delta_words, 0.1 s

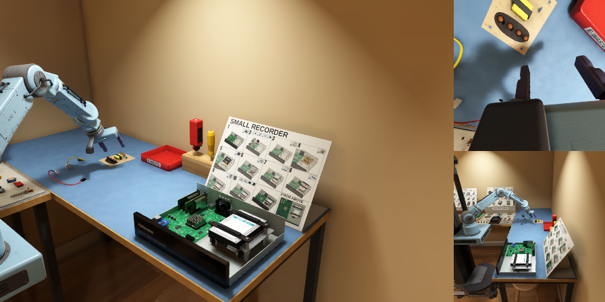R -501 564 1436, 22 89 40, 96 -26 6, 66. Base. Camera 656, 1 37 93, 100 -2 0

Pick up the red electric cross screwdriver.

R right 44 down 8 away 6 tipaway 3 ccw 11 tipright 10
